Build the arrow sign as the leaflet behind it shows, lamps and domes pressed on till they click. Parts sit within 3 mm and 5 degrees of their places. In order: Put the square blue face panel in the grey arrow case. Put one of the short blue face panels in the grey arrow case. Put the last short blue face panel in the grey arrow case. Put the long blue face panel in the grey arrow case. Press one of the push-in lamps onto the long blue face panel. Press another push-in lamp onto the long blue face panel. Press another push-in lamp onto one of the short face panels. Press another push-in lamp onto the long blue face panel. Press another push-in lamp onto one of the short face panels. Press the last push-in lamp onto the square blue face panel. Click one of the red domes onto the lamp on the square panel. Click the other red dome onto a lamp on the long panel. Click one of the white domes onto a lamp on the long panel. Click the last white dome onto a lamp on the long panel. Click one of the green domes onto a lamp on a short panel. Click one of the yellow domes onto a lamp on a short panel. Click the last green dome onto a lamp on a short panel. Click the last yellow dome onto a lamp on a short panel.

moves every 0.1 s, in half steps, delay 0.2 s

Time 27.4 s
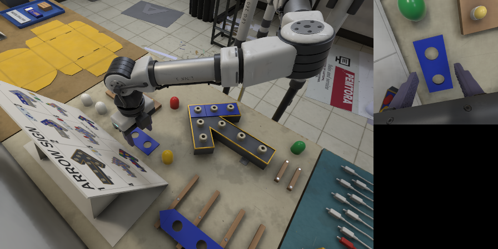C553 R468630334500600500562500579063e556553336

R500502500
R500514500
R499524503
R499522503500498500500
R500516500
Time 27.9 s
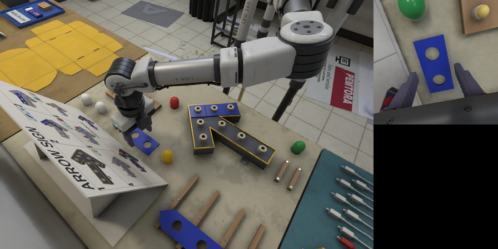C553 R468632334500600500562500579063e555554337

R502508499
hold
R500500500
R500500500500500500477
hold
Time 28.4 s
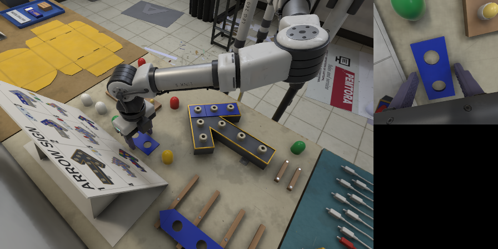C553 R468635334500600500561500579063e555555337

hold
hold
hold
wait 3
R504470500500506500500
R511442500500514500500
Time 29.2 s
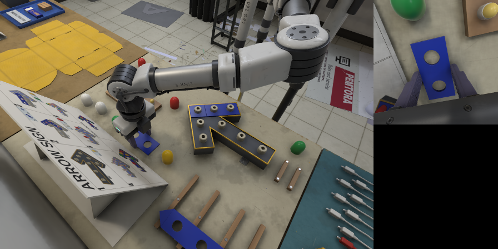C553 R468634335500600500562500579051e555555337

R530436501500524500500
R553446503502530499500
R568462504502534499500e569484490
R577474505502536499500e581490492
R580484508502534499500e582490496
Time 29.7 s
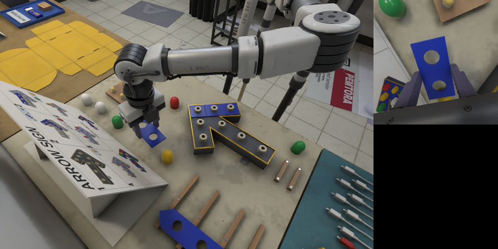C553 R480620335500600500580500560051e567548335

R582490507502534499500e582488501
R581492505500534500500
R581492505500534500500
R581492505502534499500
R577498505501534497500
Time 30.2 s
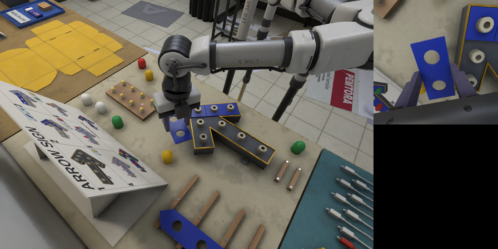C553 R503617337499600500595501531051e590545335

R562508504499528498500
R544514502500518500500
R522512502502510499500
hold
hold
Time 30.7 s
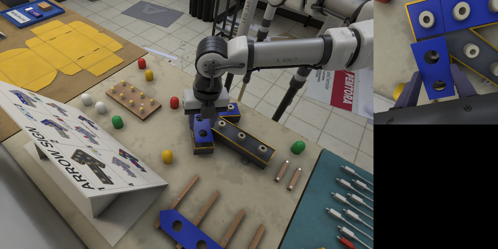C553 R515619338500600500599500513051e604544338

hold
R500506500498498501500
R501512502
R501514502497500499500
R500514500
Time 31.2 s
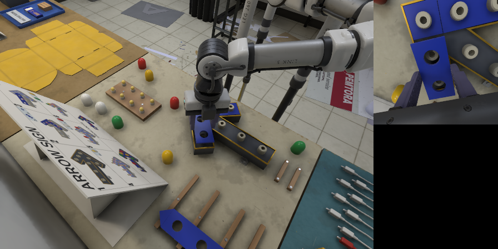C553 R515620338500600499599500513051e604545338

R500516500
R500518500
R500516500
R500510500
R500506500
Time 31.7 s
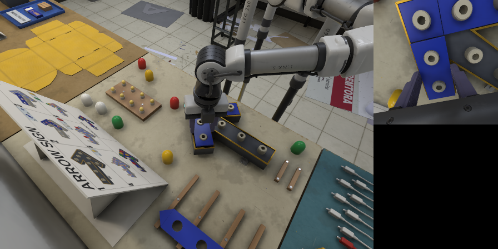C553 R515625338501600498599500513051e603547338

hold
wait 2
R500500500500500500510
R500500500500500500507
hold
hold
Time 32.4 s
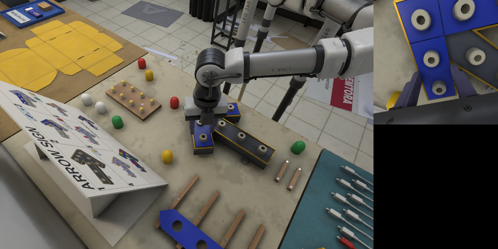C553 R515626338501600498599500513060e603547338

hold
hold
hold
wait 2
R497480482500496500500
R497464458500488500500
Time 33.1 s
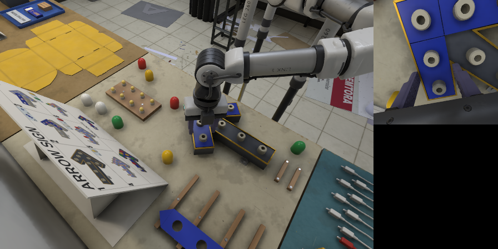C553 R515626338501600498599500513058e603547338

R497472431500480500500
R494488408500472500505
R493498398500468500500
R492500396500468500500
R492500396500468500500
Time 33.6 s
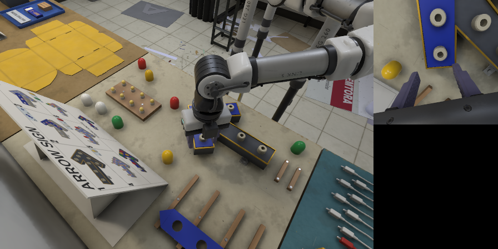C553 R514620315501600499593500536058e600546337

R494500395500468500500
R494502395498468501500
R492502396498468501500
R492502396498468501500
R492502396498468501500
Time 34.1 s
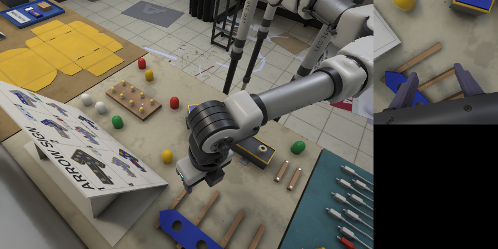C553 R512620290500600500580499560063e589549335

R492510396498470501500
R493518404497472499500
R494530434497478499500
R495536465497486499500
R499524485
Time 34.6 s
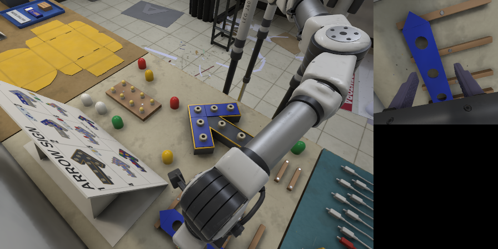C553 R511624265500600501561499579063e567556334

R500508496498498501500
hold
hold
hold
hold
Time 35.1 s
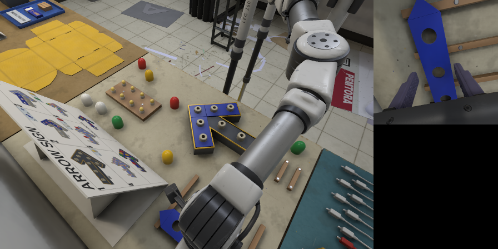C553 R511627263500600500559500581063e564558335

R499512503
R500524506500498500500
R502524506
R501516502
R500508500
hold
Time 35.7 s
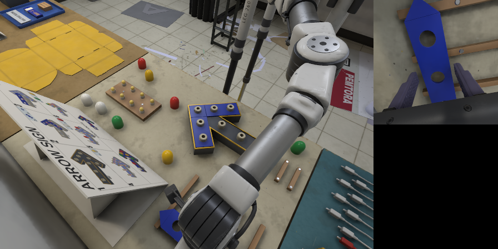C553 R511631264500600500558500581063e565560335

hold
R500500500500500500477
hold
hold
hold
hold
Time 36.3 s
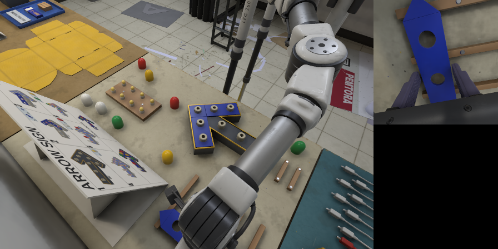C553 R511631264500600500558500581051e565560335

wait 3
R502470506
R506442515
R517434538
R527446565500502500500
R536466583
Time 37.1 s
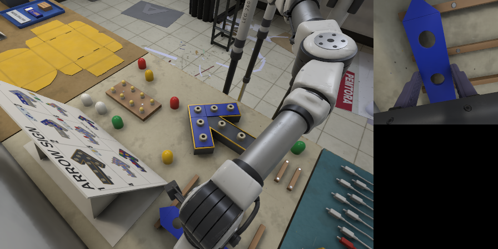C553 R512622268500600500558500581051e573554334

R537482591
R539492594503502501500
R537496595
R539496594e574490521
R539496594502502499500
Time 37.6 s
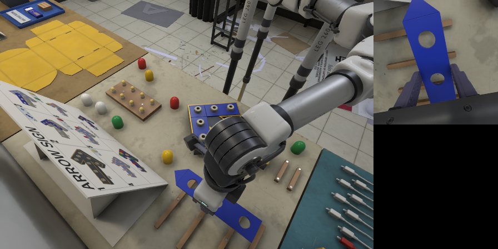C553 R521617290500600499560501580051e600545337

R539496594
R537496595503502501500
R536500593
R533504586
R525512565502502499500
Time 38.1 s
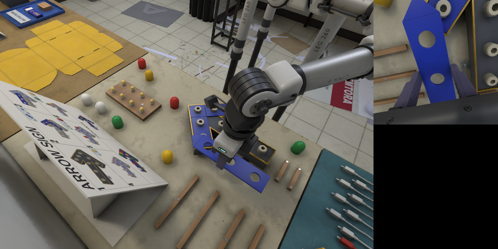C553 R532616315500600499561501579051e617542344

R516516541
R507512519
R502506506
hold
hold
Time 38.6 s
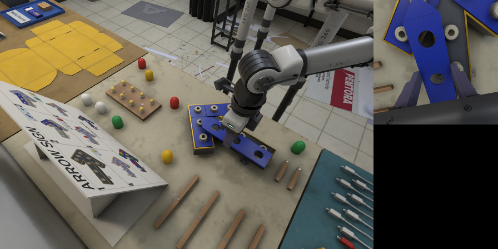C553 R537619328500600500562500579051e623542347

R513502516
R527504532
R530502533
R523504527
R513512516
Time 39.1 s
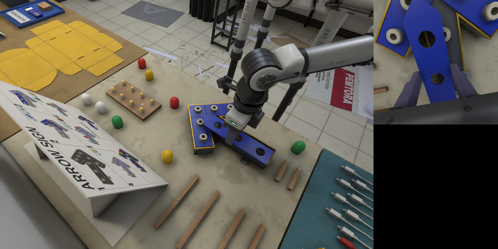C553 R541620333500600499562501579051e627541350

R505518507
R500520500
R498518501498500501500
R498514501
R500510500
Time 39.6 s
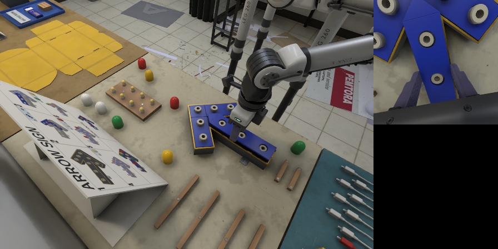C553 R543624335500600499562500579051e628543351

R500506500
hold
hold
R500500500500500500510
R500500500500500500506
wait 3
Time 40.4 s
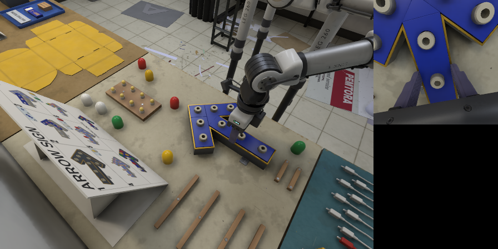C553 R543626335500600499562501579051e628544350

hold
hold
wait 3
R486476508500498500500
R468454517500496500500
R441460531500494500500
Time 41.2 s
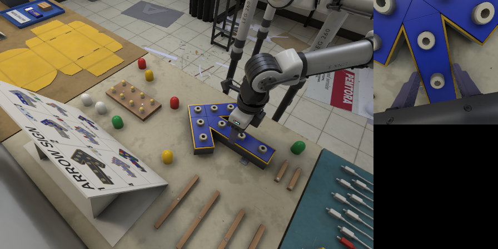C553 R542625335500600499561501579057e628543350

R416482543502492499470
R405494548502490499500
R405498549500490500500e404510458
R406500551500490500500
R405500549500490500500
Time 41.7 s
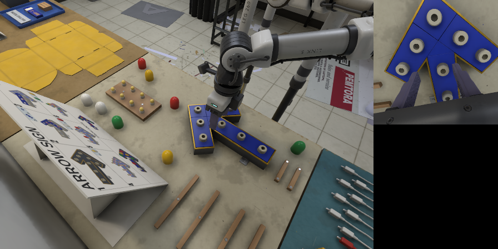C553 R520618347500600499555500584038e607541340

R405502549500490500500
R405500549500490500500
R405500549501490502500
R405502549501490502500
R407508549500490500500
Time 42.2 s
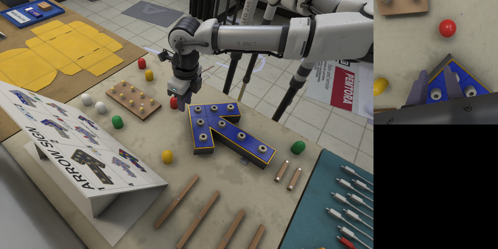C553 R493618361501600500546500589027e577543335

R412514545500490500500
R436524533499492503500
R462532519
R486522508
hold
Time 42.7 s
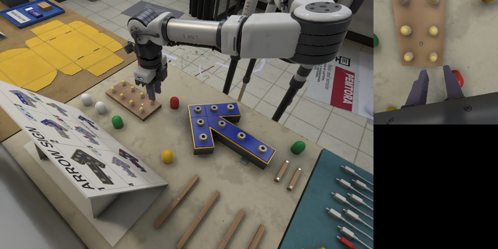C553 R474623371500600500539500592027e555547337

hold
hold
hold
hold
R497518499
R495534498
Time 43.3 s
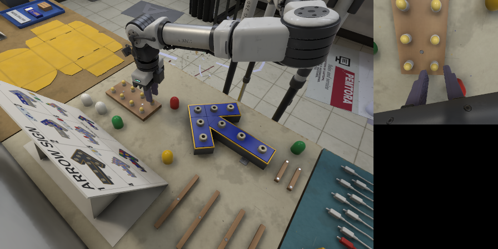C553 R473624371500600500539500592027e555547337

R496534500
R498524501
R500512500
hold
hold
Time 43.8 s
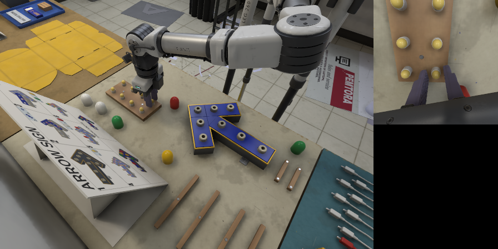C553 R473631371500600500539500592027e553551337

R500500500500500500480
hold
hold
hold
hold
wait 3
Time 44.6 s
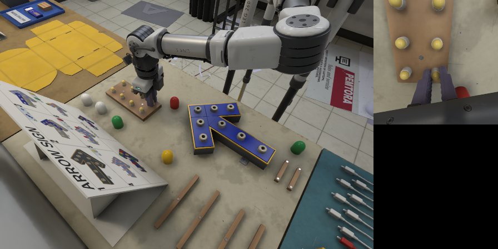C553 R472631371500600500539500592014e553551337

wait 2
R500464500500498500500
R507430495500494500500
R531420481500484500500
R558432467502474499500
R579456454502468499500e594476489
R592480449499466498500e604490492
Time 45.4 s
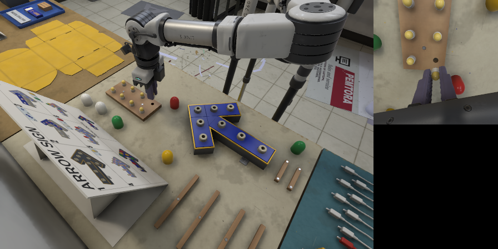C553 R477617368499600500531501595014e563542336

R598496447499468498500e609492499
R597500445500468500500
R597500445502468499500
R597500445501468497500
R597500445499466498500
